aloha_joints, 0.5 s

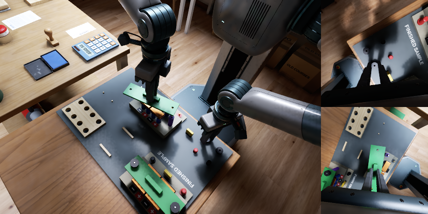R joints 107 18 -105 105 -77 77 -28, 547 -19 157, 0 0 -100, -93 -36 0, 13. L joints 100 41 -119 131 -100 68 162, 449 190 25, 0 0 -100, 95 -31 0, 23. Torso joints 581. Camera 825 264 662, -44 -37 -82, -73 68 8
[1.741, 0.717, -2.084, 2.280, -1.747, 1.183, 2.821, 0.18, 1.859, 0.318, -1.830, 1.836, -1.351, 1.343, -0.486, 0.10, 0.581]

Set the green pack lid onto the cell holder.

[1.742, 0.717, -2.084, 2.280, -1.745, 1.184, 2.821, 0.00, 1.883, 0.319, -1.862, 1.913, -1.352, 1.300, -0.086, 0.00, 0.580]
